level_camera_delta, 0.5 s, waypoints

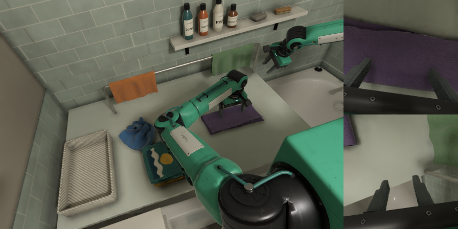R 403 637 837, -22 90 38, -22 -42 88, 43. L 207 771 672, 0 100 -1, -97 0 -24, 106. Base. Camera 820, -10 74 67, 99 13 0

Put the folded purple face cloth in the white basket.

R500500500 L500528502501499500500 B500500500
